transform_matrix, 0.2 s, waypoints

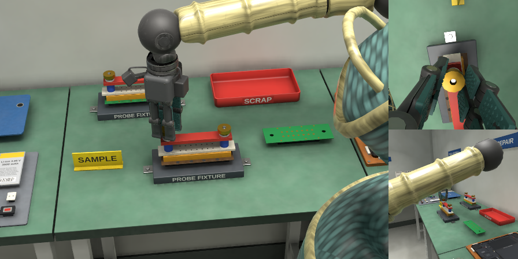R 710 -44 120, 0 0 -100, 58 -81 0, 25. Camera -243 524 963, 66 -44 -61, -57 -82 -3
matrix: 0.814 0.581 -0.002 0.710 0.581 -0.814 0.002 -0.044 0.000 -0.003 -1.000 0.120; gripper: 0.025

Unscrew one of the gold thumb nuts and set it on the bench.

matrix: 0.816 0.578 -0.003 0.710 0.578 -0.816 0.000 -0.043 -0.003 -0.001 -1.000 0.123; gripper: 0.020
